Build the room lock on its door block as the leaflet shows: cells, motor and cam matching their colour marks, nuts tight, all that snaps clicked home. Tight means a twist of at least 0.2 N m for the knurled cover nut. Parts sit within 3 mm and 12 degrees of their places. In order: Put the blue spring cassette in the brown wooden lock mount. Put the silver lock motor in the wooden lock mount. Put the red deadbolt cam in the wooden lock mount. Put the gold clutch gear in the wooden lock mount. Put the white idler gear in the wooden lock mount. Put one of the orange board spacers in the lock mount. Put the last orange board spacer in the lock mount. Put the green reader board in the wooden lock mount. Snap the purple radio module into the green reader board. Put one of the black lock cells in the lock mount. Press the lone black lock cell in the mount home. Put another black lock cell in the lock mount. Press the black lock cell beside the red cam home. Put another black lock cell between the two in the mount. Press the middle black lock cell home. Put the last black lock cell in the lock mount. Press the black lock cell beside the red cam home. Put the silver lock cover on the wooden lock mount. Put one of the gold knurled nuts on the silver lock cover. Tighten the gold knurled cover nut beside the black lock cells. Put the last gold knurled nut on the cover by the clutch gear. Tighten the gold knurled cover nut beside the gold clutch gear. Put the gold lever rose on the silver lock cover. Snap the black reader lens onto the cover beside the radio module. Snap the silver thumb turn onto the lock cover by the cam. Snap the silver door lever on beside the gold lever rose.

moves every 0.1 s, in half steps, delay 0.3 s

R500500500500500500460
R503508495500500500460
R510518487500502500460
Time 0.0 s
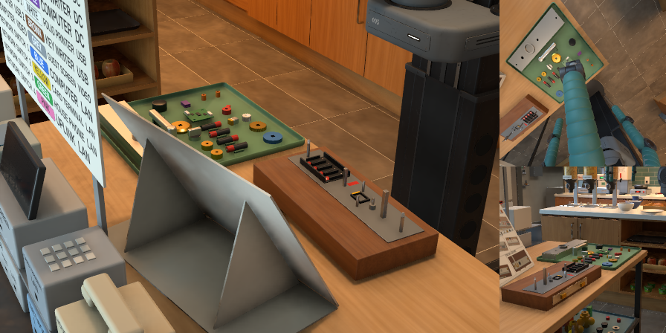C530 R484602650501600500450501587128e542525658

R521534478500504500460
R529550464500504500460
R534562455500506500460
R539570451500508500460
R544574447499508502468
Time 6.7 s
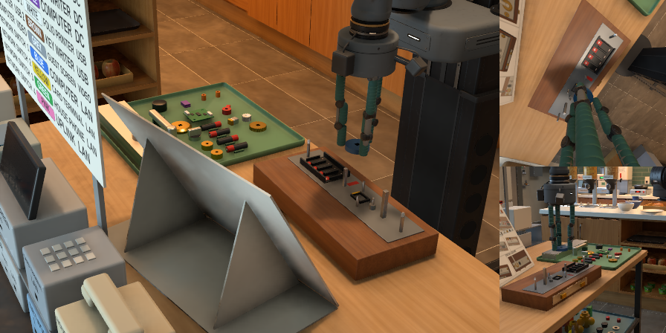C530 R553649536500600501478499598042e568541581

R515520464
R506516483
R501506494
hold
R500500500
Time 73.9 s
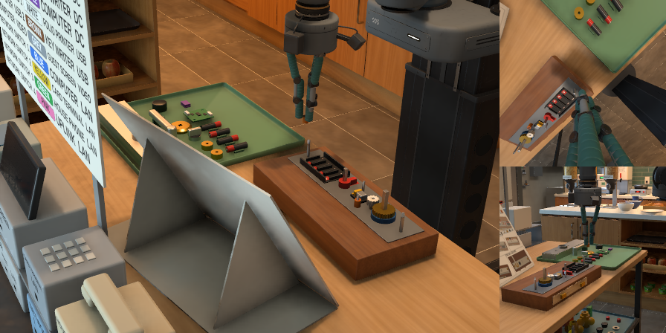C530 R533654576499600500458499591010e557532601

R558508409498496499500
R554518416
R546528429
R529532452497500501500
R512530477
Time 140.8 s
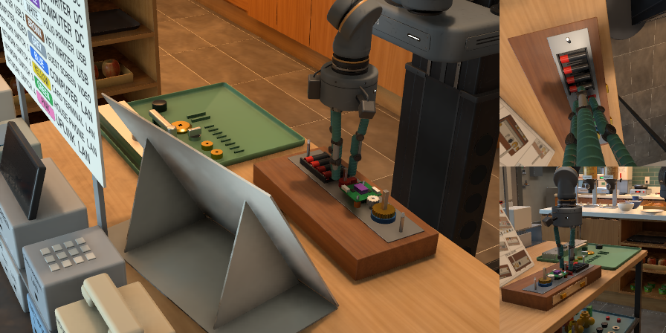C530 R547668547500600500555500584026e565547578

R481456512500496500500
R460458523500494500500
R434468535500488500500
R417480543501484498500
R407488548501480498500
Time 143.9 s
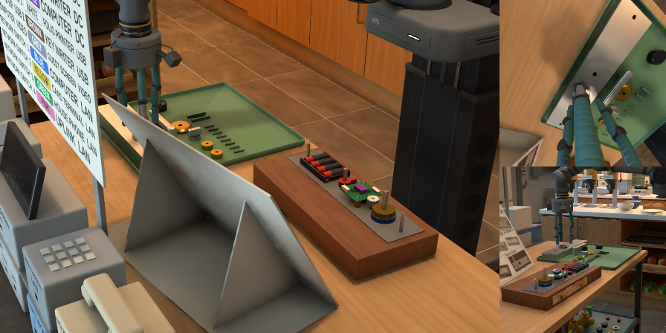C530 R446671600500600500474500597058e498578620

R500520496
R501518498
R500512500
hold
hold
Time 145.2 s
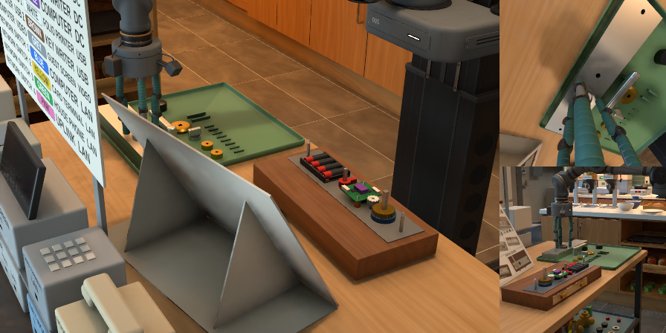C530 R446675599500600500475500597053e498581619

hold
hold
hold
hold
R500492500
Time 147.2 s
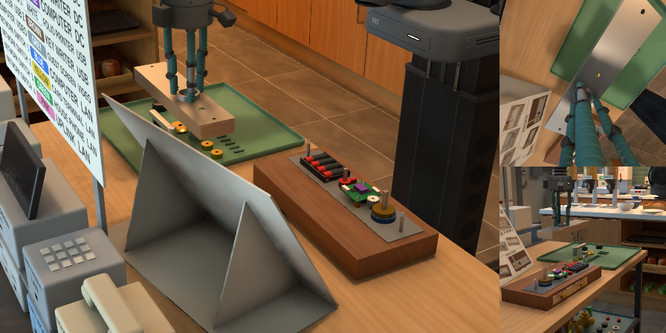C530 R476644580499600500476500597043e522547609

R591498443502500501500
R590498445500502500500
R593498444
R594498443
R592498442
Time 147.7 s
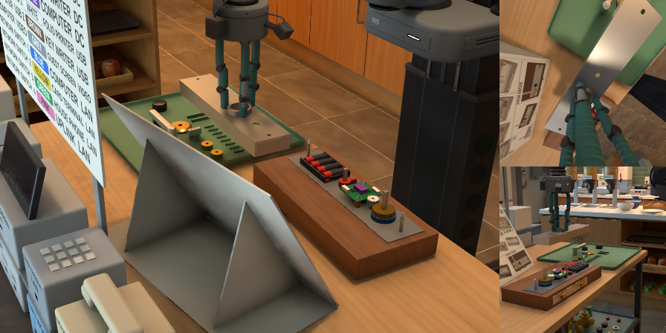C530 R501644564500600500477500597043e540541599

R591498443
R591498443
R591500443500500500500
R589504442
R589512442
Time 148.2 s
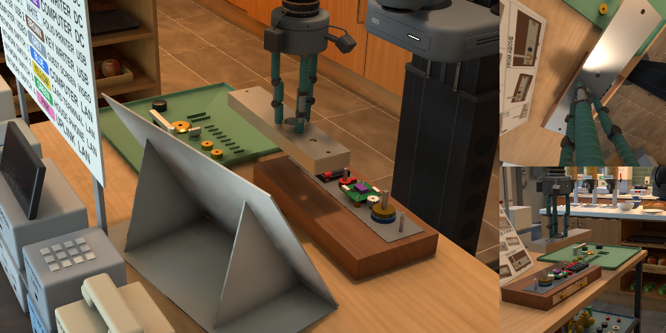C530 R527644549500600500478500598043e555538590

R576526453
R554538465500500500500
R530542481
R510534495
R502522501
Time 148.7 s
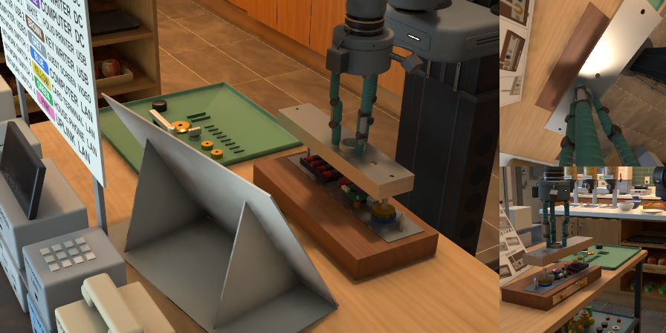C530 R551647534500600500478500598043e569541580

hold
R497500501500500500500
R499498502
hold
hold
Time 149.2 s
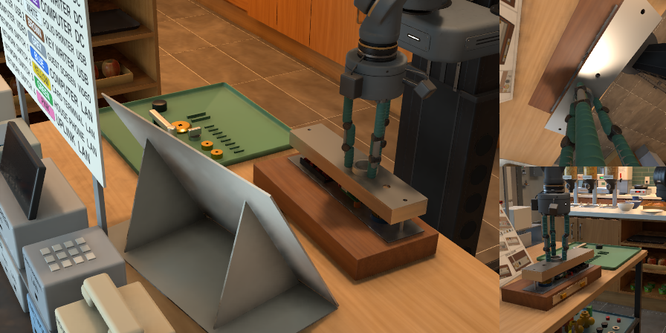C530 R555656531500600500479500598043e571545575

hold
R502502501501500503500
R502508501
R502510501
R502508501
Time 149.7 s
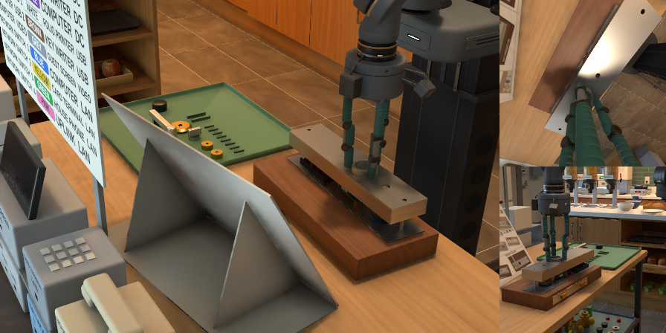C530 R555656531500600500479500598043e570545575

R502504501
R500500500
hold
R499498502
hold
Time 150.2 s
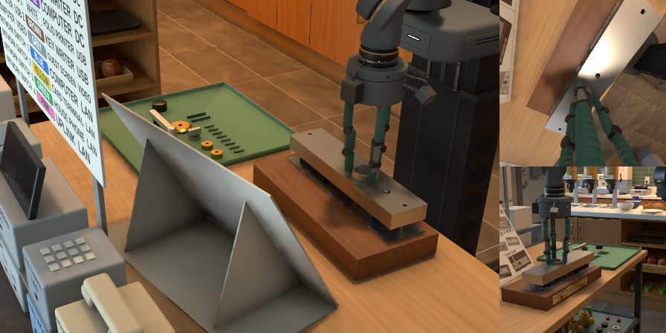C530 R555658531499600500479500598043e571546574

hold
R500498500
hold
R500500500
R502508501
R501516503
R501520503
R500520500
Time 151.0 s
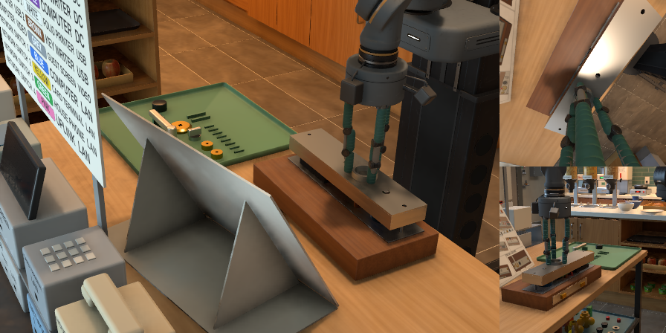C530 R555659531499600500479500598043e571546574

R500514500
R500506500
R500502500499500502500
hold
hold
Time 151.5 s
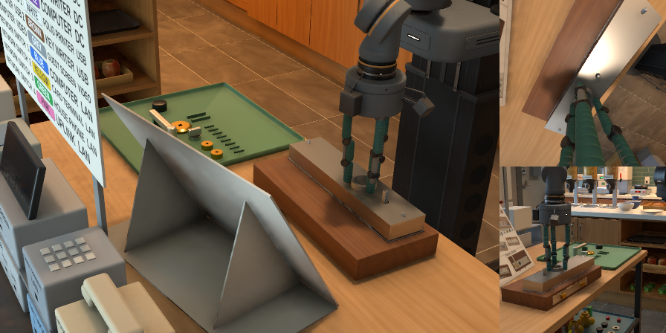C530 R555664531499600500479500598043e570549572

R500506500500500500510
R500506500500500500507
hold
hold
R500496500
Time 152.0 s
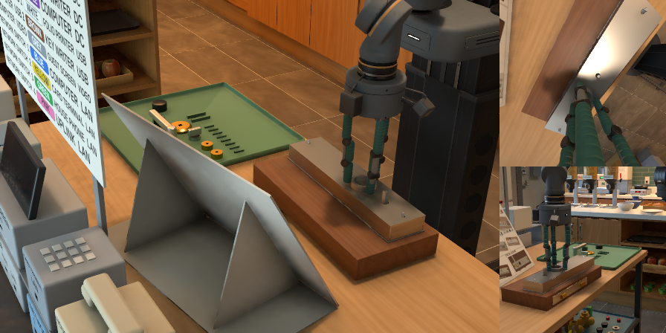C530 R555664532499600500479499598045e570549571

R500484500
R498470503
R486458515500496500500
R471456529500490500500
R447464547500480500500
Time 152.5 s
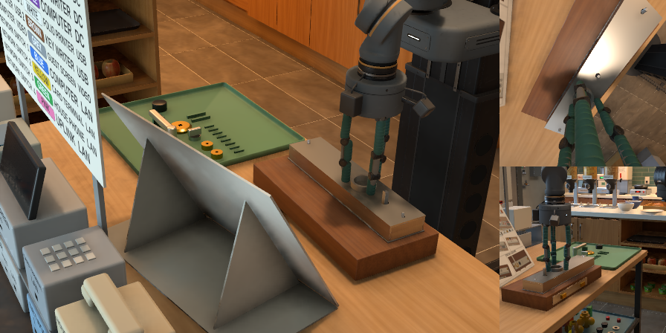C530 R555663531499600500479500598050e570549572

R432476561500472500500
R427488570503468499500
R426494572503464499500
R425498569502462501500
R424500571502460501500
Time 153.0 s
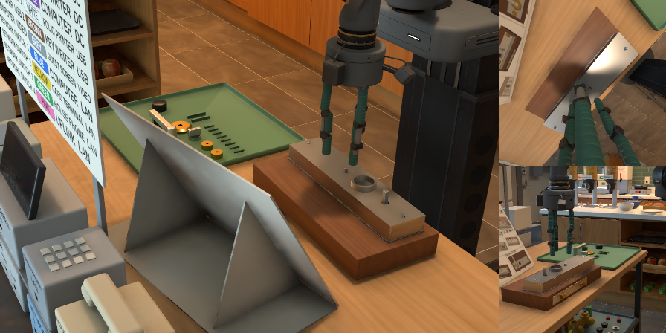C530 R545653541499600499465501594050e565541582

R424500571503458499500
R426500572503456499500
R426500572503456499500
R427500570502456501500
R427500570502456501500
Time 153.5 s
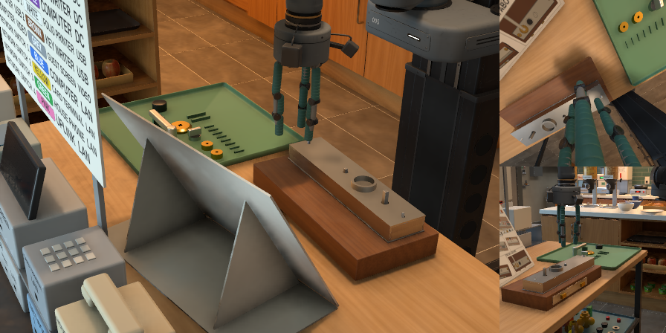C530 R524652561499600499433500574050e550537595

R426502572502458501500
R425504569500460500500
R425510569501460498500
R428524568503462499500
R434538562502466501500
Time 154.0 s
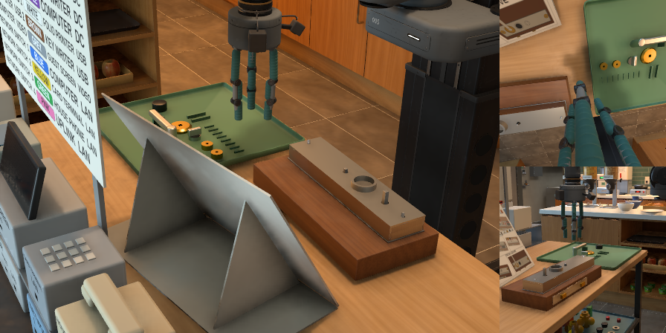C530 R503653580499600500409500541050e536538608

R445558551501470503500
R458574538499474502500
R474576524499486502500
R487566510
R496548502501500503500
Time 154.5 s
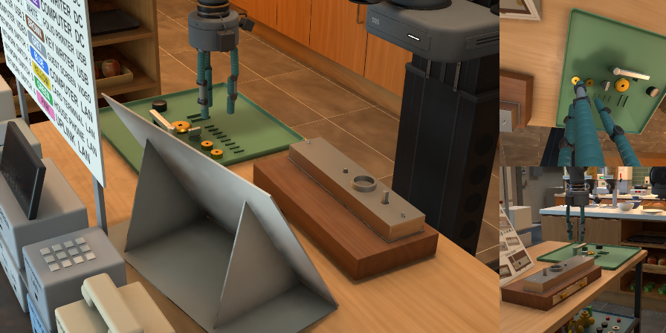C530 R484662597501600500400501507050e519545618

R500532500
R500516500
hold
R501500498
R501500498
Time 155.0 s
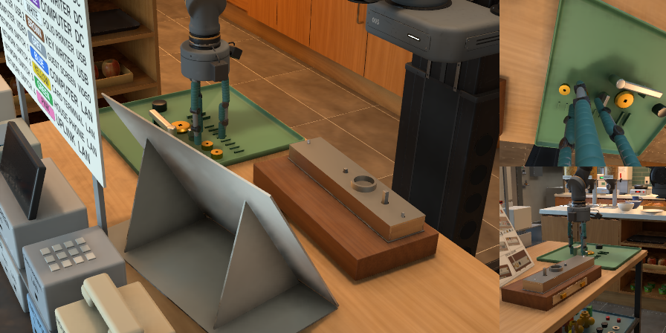C530 R480678601500600500400500500050e510555617

hold
hold
R500500500500500500488
hold
hold
hold
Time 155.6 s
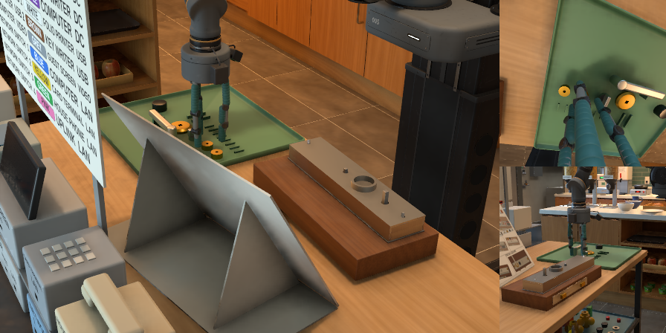C530 R480678601500600500400500500050e510555617

hold
hold
R500504500
R502514501
R501520503
R501520503
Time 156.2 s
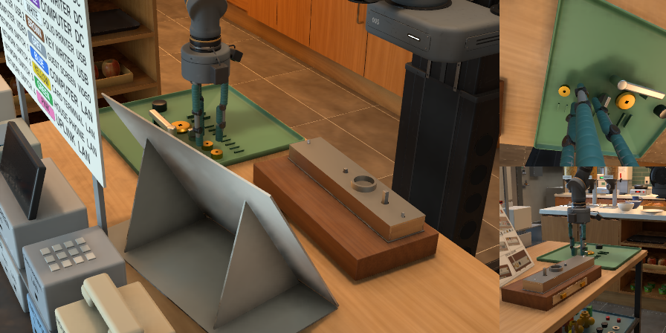C530 R480678601500600500400500500038e510556616

R500514500
hold
hold
R502500501
hold
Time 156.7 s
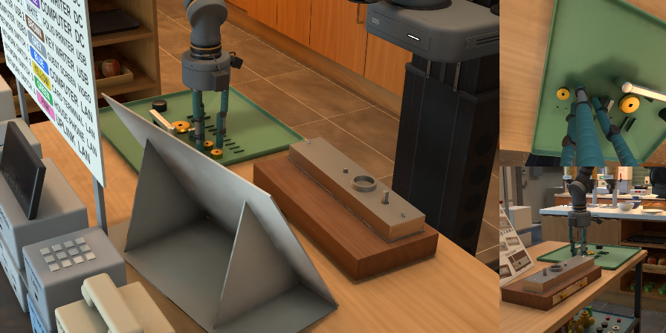C530 R480683601500600500400500501038e508558616

hold
hold
R500500500500500500475
hold
hold
hold
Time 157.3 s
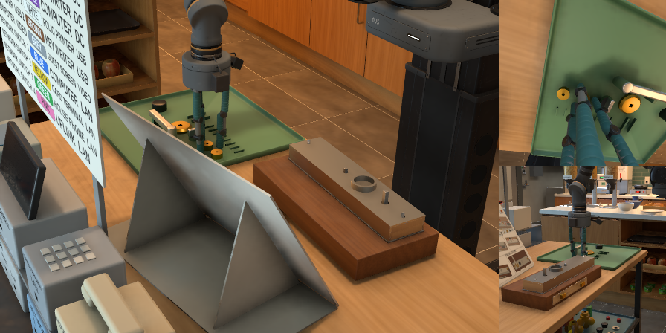C530 R481683601500600500400500500038e508558616

hold
hold
hold
hold
hold
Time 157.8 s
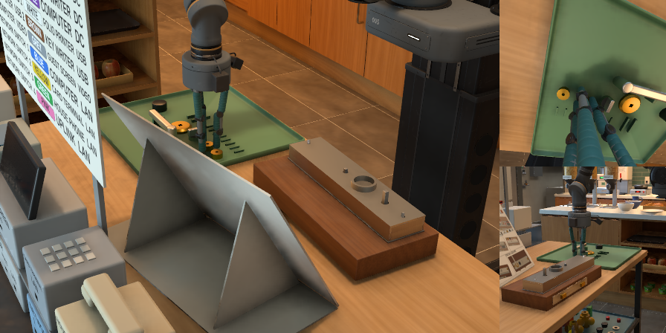C530 R481683601500600500400500500024e508558616

hold
R500492500
R500478500
R503456499500494500500
R507434497500480500500
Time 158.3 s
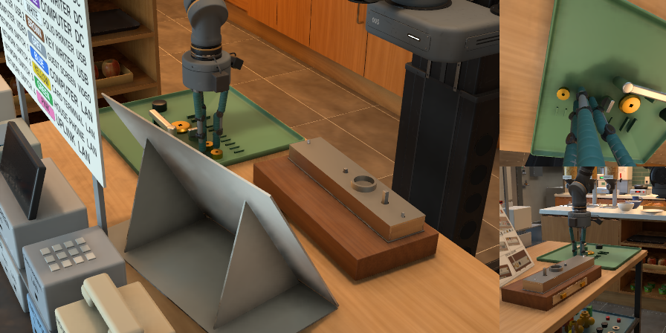C530 R481683601500600500400500500023e508558616

R520420491501460498500
R538416481501436498500
R556428471501418498500
R570446463503408499500
R577466458503404499500
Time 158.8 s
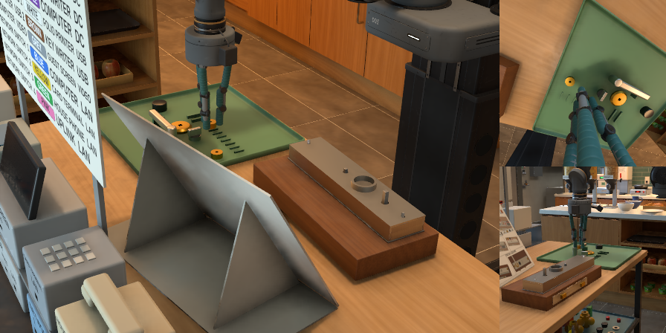C530 R484666600499600500402499478023e515548618

R582482454501402498500
R587492455502402497500
R588498453501404498500
R589502451499410497500
R591504450499418497500
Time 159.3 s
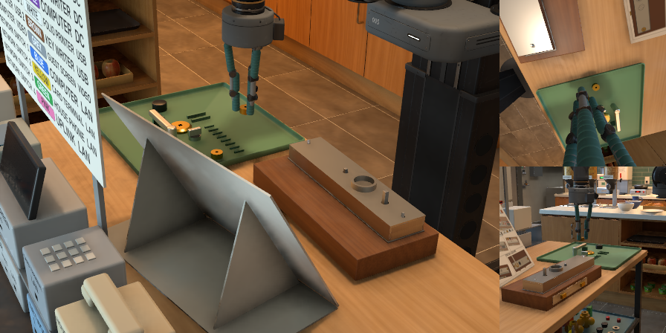C530 R504655589499600500457500410023e531537616

R584508455500438500500e547496461
R570512463500466500500e540500461
R553516471501486498500
R531520484
R516516493498500499500
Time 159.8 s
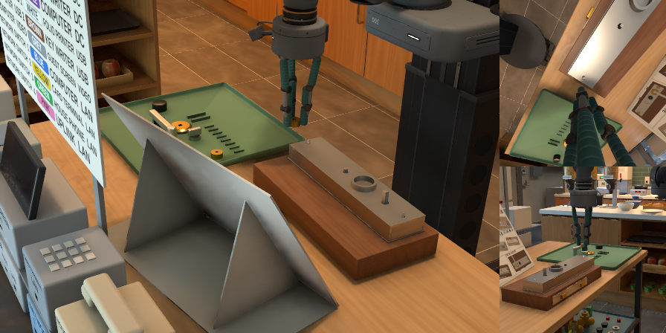C530 R528657577499600500528500404023e544535607

R507508497
hold
hold
hold
hold
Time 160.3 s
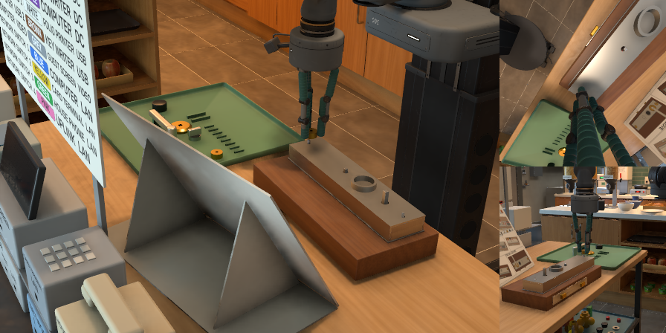C530 R534660573500600500531500405023e548536602

R497508498
R494516494
R496516495
R499512497
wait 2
R499506497
